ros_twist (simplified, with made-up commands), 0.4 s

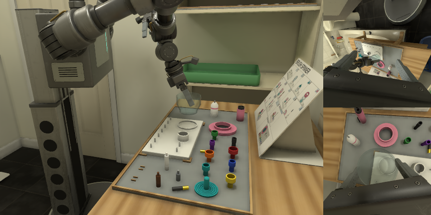R 497 -123 128, 42 4 -91, 7 -100 -1, 98. L 340 136 331, -6 -60 -80, 51 67 -53, 110. Base. Camera 420 -1072 440, -3 94 -35, 100 3 -2

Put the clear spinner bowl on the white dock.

right_twist: {linear: {x: -0.011, y: -0.062, z: -0.040}, angular: {x: 0.00, y: 0.00, z: 0.00}}
right_gripper: {position: 0.096}
left_twist: {linear: {x: 0.000, y: 0.000, z: 0.000}, angular: {x: 0.00, y: 0.00, z: 0.00}}
left_gripper: {position: 0.110}
cmd_vel: {linear: {x: 0.000, y: 0.000}, angular: {z: 0.000}}
